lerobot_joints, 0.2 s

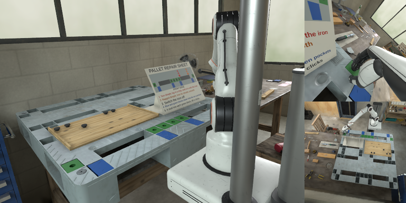R joints 54 31 90 -37 29 36, 462 -605 1004, 1 -2 -100, 27 -96 2, 33, tips 22 38 177, 34 92 177, 9 92 177, -14 57 94, -31 56 83. Torso joints 573. Base. Camera -250 589 1396, 73 -62 -28, -66 -75 -6
{"j1.pos": 54.3, "j2.pos": 31.4, "j3.pos": 90.2, "j4.pos": -37.0, "j5.pos": 28.6, "j6.pos": 36.1, "grip.pos": 24, "thumb_x.pos": 21.6, "thumb_y.pos": 38.1, "thumb_z.pos": 176.6, "index_x.pos": 33.5, "index_y.pos": 91.7, "index_z.pos": 177.2, "middle_x.pos": 9.0, "middle_y.pos": 92.5, "middle_z.pos": 176.6, "ring_x.pos": -14.0, "ring_y.pos": 57.2, "ring_z.pos": 93.6, "little_x.pos": -30.5, "little_y.pos": 56.1, "little_z.pos": 83.5, "t1.pos": 573.0, "forward.pos": 0.0, "left.pos": 0.0, "turn_left.pos": 0.0}

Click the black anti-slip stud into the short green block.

{"j1.pos": 54.3, "j2.pos": 32.4, "j3.pos": 90.3, "j4.pos": -37.2, "j5.pos": 28.3, "j6.pos": 36.6, "grip.pos": 25, "thumb_x.pos": 21.4, "thumb_y.pos": 38.4, "thumb_z.pos": 176.6, "index_x.pos": 33.5, "index_y.pos": 94.7, "index_z.pos": 178.2, "middle_x.pos": 9.2, "middle_y.pos": 94.3, "middle_z.pos": 177.7, "ring_x.pos": -14.1, "ring_y.pos": 57.3, "ring_z.pos": 93.2, "little_x.pos": -30.1, "little_y.pos": 55.9, "little_z.pos": 83.4, "t1.pos": 572.5, "forward.pos": 0.0, "left.pos": 0.2, "turn_left.pos": 0.0}
